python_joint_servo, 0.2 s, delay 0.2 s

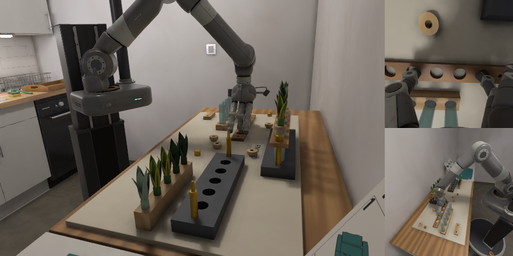R joints -55 41 -7 98 -6 48 92, 430 434 34, 0 0 -100, 50 -87 0, 129, tips 0 -79 176, 30 124 158, 0 73 179, -30 124 157. Torso joints 811. Camera 1143 -422 380, -74 60 -30, 64 77 -5
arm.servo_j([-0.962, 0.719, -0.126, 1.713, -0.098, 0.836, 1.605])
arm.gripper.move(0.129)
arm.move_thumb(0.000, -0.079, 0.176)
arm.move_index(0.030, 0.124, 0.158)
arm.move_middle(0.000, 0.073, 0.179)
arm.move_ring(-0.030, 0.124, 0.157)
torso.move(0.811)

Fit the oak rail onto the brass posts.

arm.servo_j([-0.966, 0.631, -0.147, 1.715, -0.144, 0.943, 1.571])
arm.gripper.move(0.114)
arm.move_thumb(0.000, -0.029, 0.175)
arm.move_index(0.030, 0.123, 0.158)
arm.move_middle(0.000, -0.001, 0.165)
